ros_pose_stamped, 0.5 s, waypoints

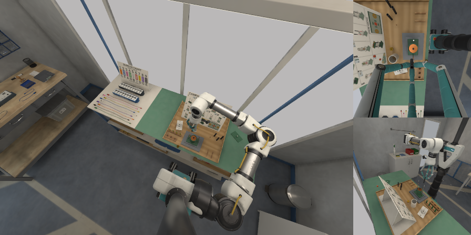R 420 63 295, 0 -1 -100, -87 50 0, 8, tips 0 -12 199, 9 5 199, -7 4 199. Base. Camera 36 23 1137, 43 20 -88, 42 -91 0
pose: {position: {x: 0.4203, y: 0.0631, z: 0.2948}, orientation: {x: 0.501, y: -0.865, z: 0.003, w: 0.001}}
gripper: {position: 0.0081}
thumb: {thumb_x: 0.0000, thumb_y: -0.0120, thumb_z: 0.1988}
index: {index_x: 0.0093, index_y: 0.0055, index_z: 0.1990}
middle: {middle_x: -0.0075, middle_y: 0.0041, middle_z: 0.1993}
base: {forward: 0.0000, left: 0.0000, turn_left: 0.000}

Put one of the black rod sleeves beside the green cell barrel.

pose: {position: {x: 0.4144, y: 0.0725, z: 0.2838}, orientation: {x: 0.497, y: -0.868, z: -0.003, w: 0.005}}
gripper: {position: 0.0000}
thumb: {thumb_x: 0.0000, thumb_y: -0.0067, thumb_z: 0.1971}
index: {index_x: 0.0043, index_y: 0.0005, index_z: 0.1970}
middle: {middle_x: -0.0010, middle_y: -0.0005, middle_z: 0.1964}
